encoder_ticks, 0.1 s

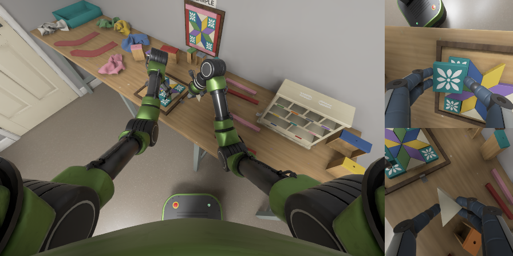R joints -16 29 100 29 -110 84, 650 -30 162, 48 -6 -87, 40 -87 29, 28, tips 0 -22 145, 12 22 146, -12 23 146. L joints -6 43 67 -24 -95 -125, 711 169 99, -13 -17 -98, 58 78 -22, 54, tips 0 36 145, 12 -36 147, -12 -36 147. Torso joints 598. Base. Head 0 60. Camera 103 1 747, 50 0 -87, 0 -100 0
1862,2383,3183,2380,795,3009,28,0,-22,145,12,22,146,-12,23,146,1975,2540,2811,1779,968,621,54,0,36,145,12,-36,147,-12,-36,147,598,0,0,2048,2048,2730

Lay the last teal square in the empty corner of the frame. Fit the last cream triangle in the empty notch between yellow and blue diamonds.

1862,2382,3186,2381,794,3009,13,0,-14,142,12,14,144,-12,15,144,1974,2538,2815,1779,966,620,40,0,26,143,12,-28,146,-12,-27,146,598,34,45,2048,2050,2730
